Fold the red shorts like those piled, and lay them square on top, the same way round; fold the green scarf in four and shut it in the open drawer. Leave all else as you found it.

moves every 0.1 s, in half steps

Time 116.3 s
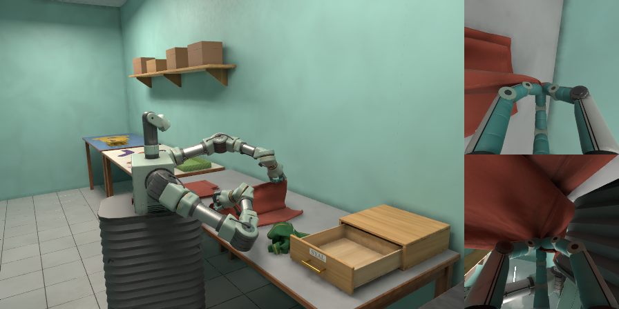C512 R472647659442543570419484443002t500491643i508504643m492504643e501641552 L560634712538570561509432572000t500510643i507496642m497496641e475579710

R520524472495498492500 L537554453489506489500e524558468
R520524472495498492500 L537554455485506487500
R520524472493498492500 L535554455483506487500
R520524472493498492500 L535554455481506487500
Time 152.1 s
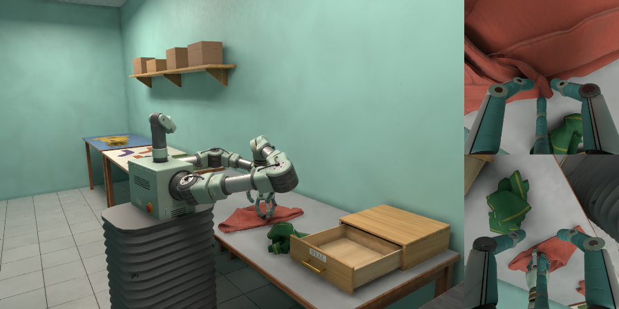C512 R522624608500599514422491561059t500462646i532519647m468519647e534579532 L534665661503600500583497555031t500525645i520489645m480488645e468595690

Lt500491497i489506495m511506495
Lt500485494i482510490m518511490
Lt500487495i485509493m515509493
Lt500489495i487507493m513508493
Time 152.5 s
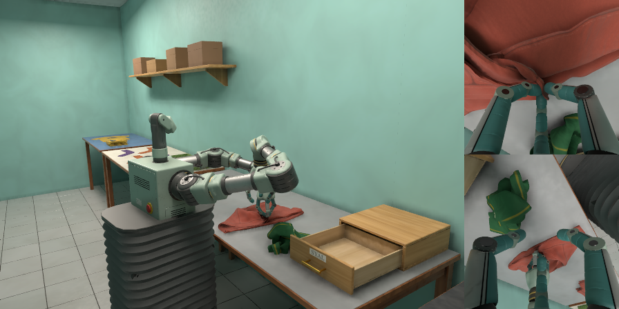C512 R522624608500599514422491561059t500462646i532519647m468519647e534579532 L534665661503600500583497555004t500514642i507496639m492496639e468595690

Lt500495499i495503499m505503499
Lt500492497i492505496m507504497
Lt500492497
Lt500484492i483510488m516509489
Li484510489
Lt500478486i476514480m523513481
Lt500476484i474516476m525515477
Lt500475484m526515477
hold
hold
Lt500476483i473517475
Lm526516476
hold
Lt500475483
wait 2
L490486505500504500500
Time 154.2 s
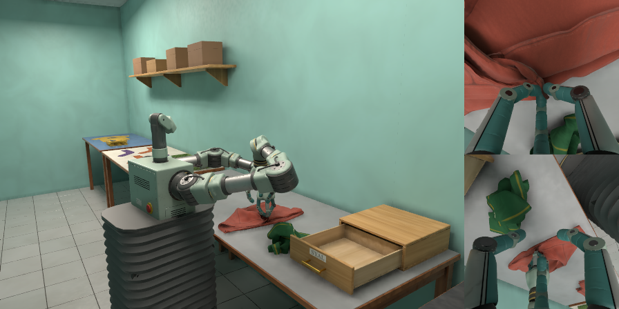C512 R522624608500599514422491561059t500462646i532519647m468519647e534579532 L534665661503600500583497555000t500511643i505496641m495497641e468595690

L481472510500508500500
L467450517500512502500
L456434521500516502500
L446426524500518504500
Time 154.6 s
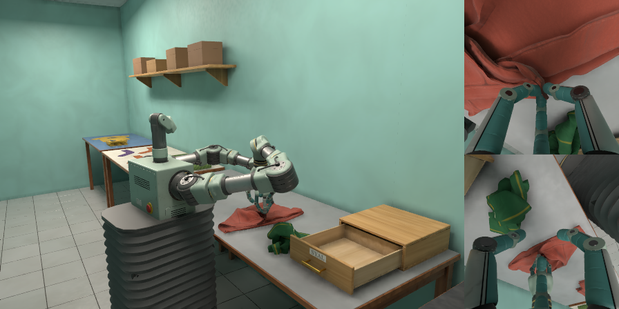C512 R522624608499599514422491561059t500462646i532519647m468519647e534579532 L531659663503600500586497551000t500511643i505496641m495497641e466590694

L440426525500520504500
L438432527500520504500
L434440527500520504500
L432450527498520504500
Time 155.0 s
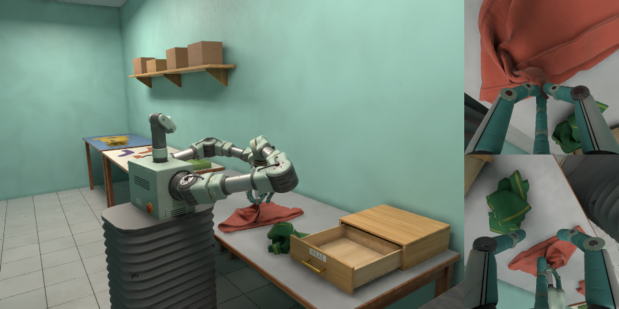C512 R522624608500599514422491561059t500462646i532519647m468519647e534579532 L523650667501600500590499543000t500511643i505496641m495497641e460582702

L428456528500522502500
L426462528500522502500
L422466528500520500500
L418470528500520500500
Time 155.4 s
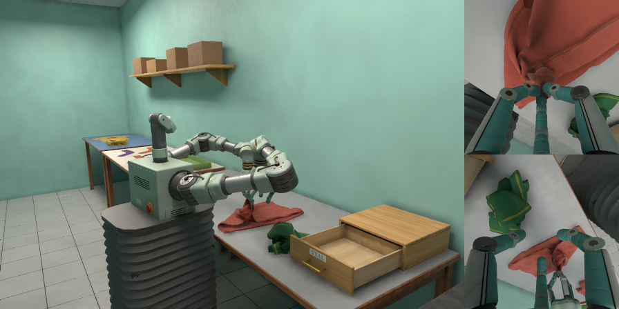C512 R522624608499599514422491561059t500462646i532519647m468519647e534579532 L511643672500600500595500531000t500511643i504496641m495497641e452576710

L414472529500520500500
L410474527500520502500
L410474527500520502500e438488553
L408476527500520502500
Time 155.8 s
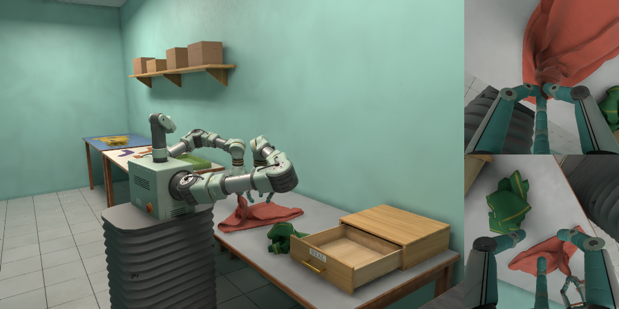C512 R522624608499599514422491561059t500462646i532519647m468519647e534579532 L500640675501600500598499522000t500511643i504496641m495497641e443573719

L406478527500520500500
L406482527500522500500
L404484525500522500500
L404488523500522502500
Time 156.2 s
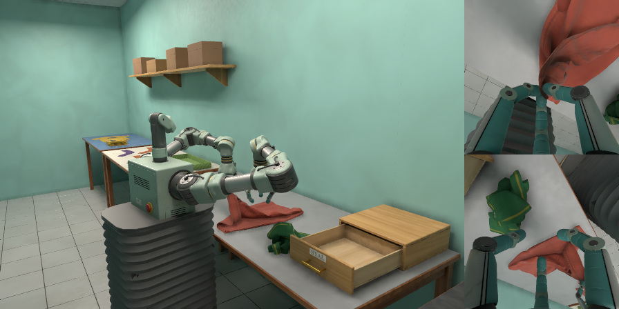C512 R522624608499599514422491561059t500462646i532519647m468519647e534579532 L484636680501600500600499509000t500511643i504496641m495497641e432571727

L405490521498520502500
L405492521498520502500
L407494519498520504500
L407496519496520506500
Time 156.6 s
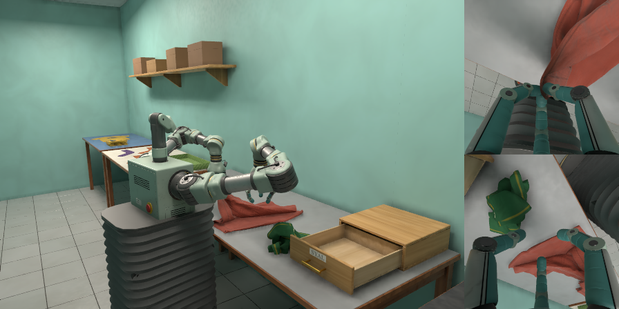C512 R522624608499599514422491561059t500462646i532519647m468519647e534579532 L470635684500600500600500498000t500511643i504496641m495497641e420571733

L407498517497520508500
L407500515495520508500
L407500513497520508500
L407500511495520508500
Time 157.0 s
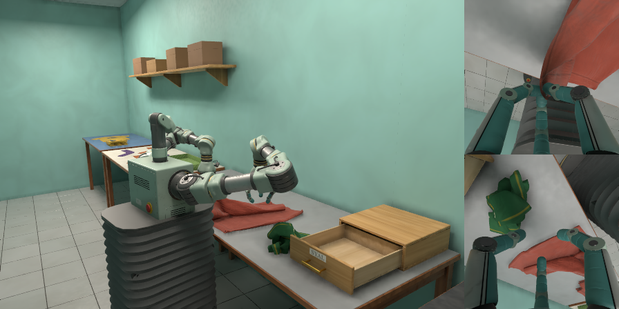C512 R522624608499599514422491561059t500462646i532519647m468519647e534579532 L458635686496600498599503489000t500511643i504496641m495497641e409571737

L408500509497520510500
L420500508497518508500
L434502505496514506500
L458500503
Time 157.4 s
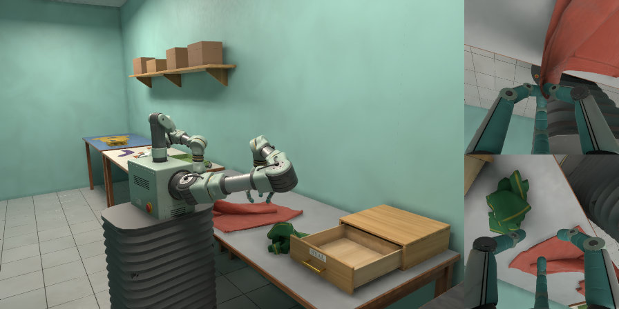C512 R522624608500599514422491561059t500462646i532519647m468519647e534579532 L444636687491600496597508478000t500511643i504496641m495497641e400572740

L476500502
L490498501500502502500
hold
hold
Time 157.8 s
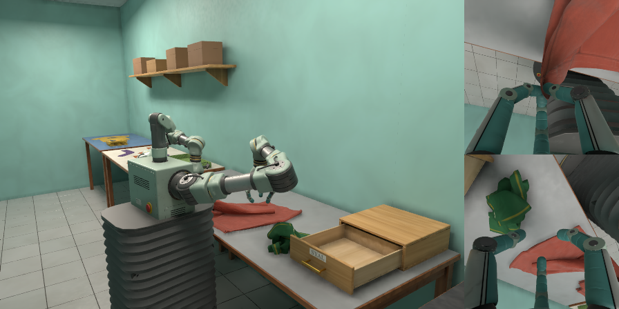C512 R522624608500599514422491561059t500462646i532519647m468519647e534579532 L441636688490599496597509476000t500511643i504496641m495497641e398572740

L498498498
hold
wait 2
L505498490500508498500
L514498477500516498500
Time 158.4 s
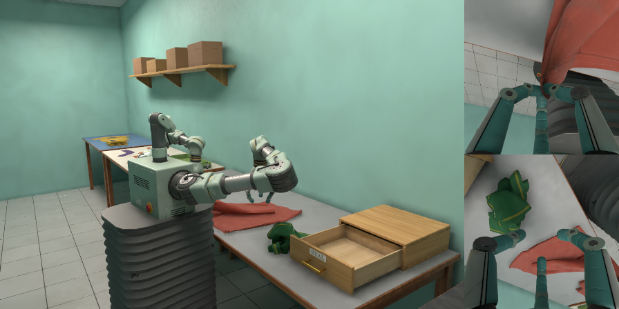C512 R522624608500599514422491561059t500462646i532519647m468519647e534579532 L441636688490599496597509476000t500511643i504496641m495497641e398572740

L527498460500528498500
L538500445500538500500
L543502438500544500500m527515476
L545504434498548500500
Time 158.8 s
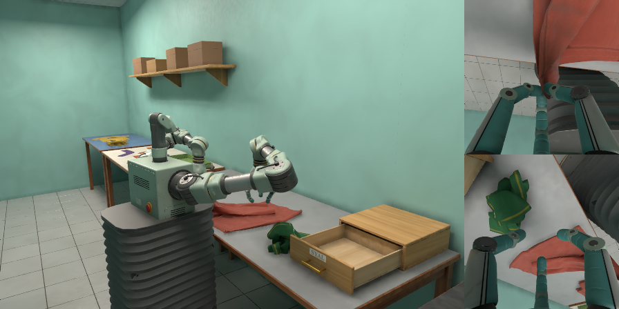C512 R522624608500599514422491561059t500462646i532519647m468519647e534579532 L446636681490599498591509459000t500511643i504496641m495497641e410571737

L547506436498548500500
L547508436498550500500
L546512440498550500500
L546518442498548500500
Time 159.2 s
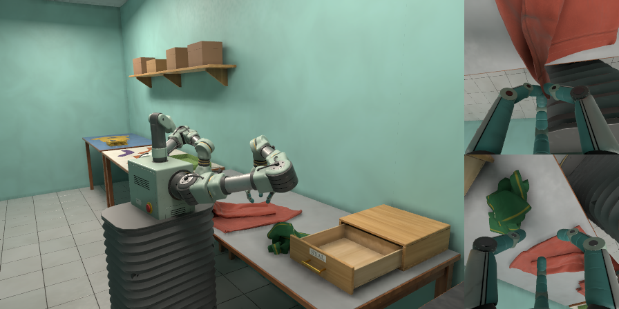C512 R522624608500599514422491561059t500462646i532519647m468519647e534579532 L454638671489599500577509437000t500511643i504496641m495497641e425570730

L546526444500548500500
L546532446500548502500
L544540446500548502500
L544544448500548502500
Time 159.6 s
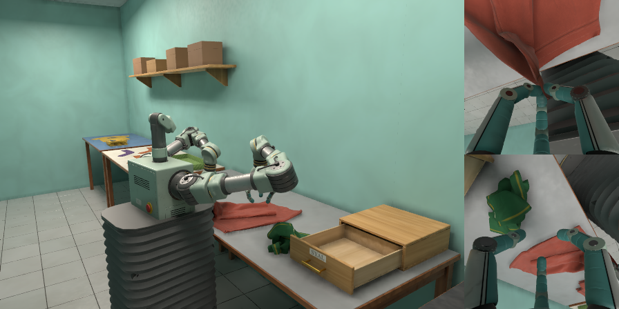C512 R522624608500599514422491561059t500462646i532519647m468519647e534579532 L461643663488599503559509420000t500511643i504496641m495497641e438571723

L544548448498548502500
L544550450498548502500
L544550452500548502500
L544548452500546502500
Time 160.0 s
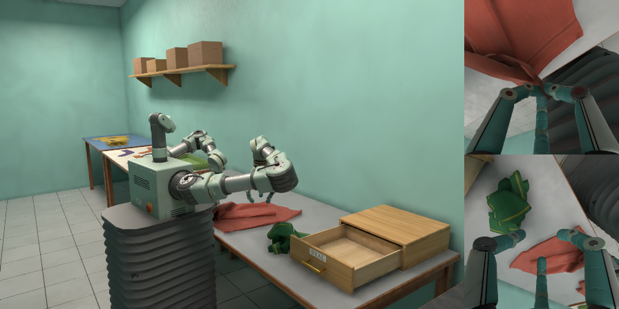C512 R522624608500599514422491561059t500462646i532519647m468519647e534579532 L469651655488599506536510407000t500511643i504496641m495497641e449575714

L544546452502544502500
L543546455502542500500
L543548455502542500500
L543550457502542500500
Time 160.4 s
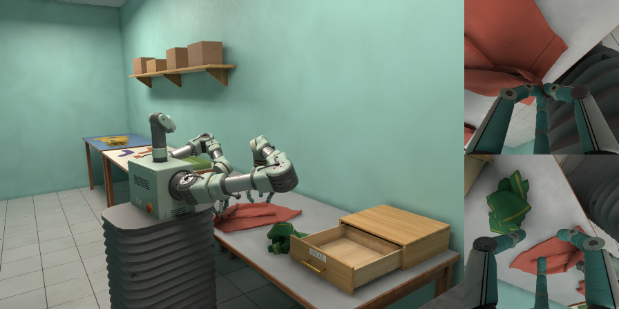C512 R522624608500599514422491561059t500462646i532519647m468519647e534579532 L476658648488599510514511402000t500511643i504496641m495497641e458578704

L545550458504542500500
L543550459504540500500
L537544465502534500500
L530534472502528500500
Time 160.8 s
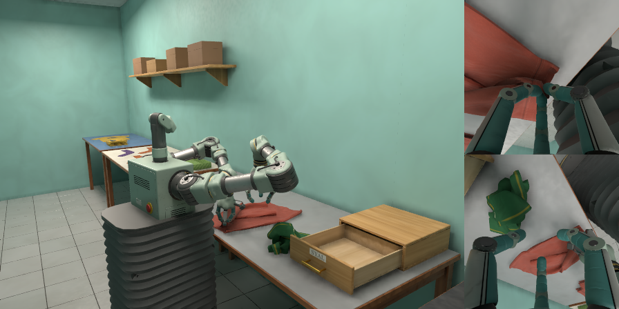C512 R522624608500599514422491561059t500462646i532519647m468519647e534579532 L483666642490599514492513401000t500511643i504496641m495497641e465582694

L517522483
L507510491
L500504498500504500500
hold
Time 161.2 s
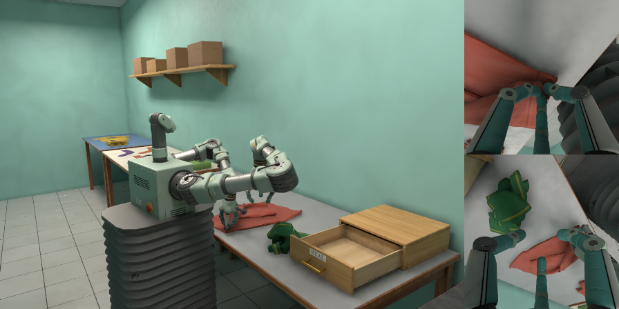C512 R522624608500599514422491561059t500462646i532519647m468519647e534579532 L485669640491598515485514402000t500511643i504496641m494497641e467583691

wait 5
L498496500t500482488i480513482m521512483
Lt500499498i499503497m502501498
Lt500514503i517492505m485491505
Lt500518503i522489505m480488505
